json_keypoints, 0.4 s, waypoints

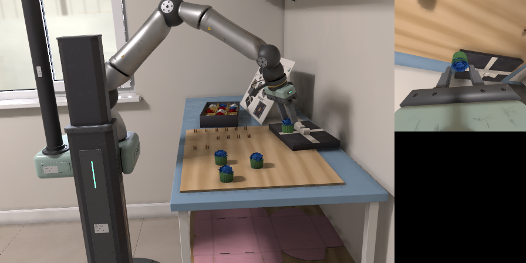R -59 -641 131, 13 -34 -93, 93 38 0, 42. Camera -1297 -344 475, 96 1 -29, -1 -100 -6
{"arm": {"points": [-74.5, -600.3, 243.3, -87.5, -652.4, 131.6, -29.7, -628.9, 131.3]}}

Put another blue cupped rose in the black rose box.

{"arm": {"points": [58.4, -544.7, 242.6, 46.6, -595.8, 130.6, 102.3, -573.1, 130.5]}}
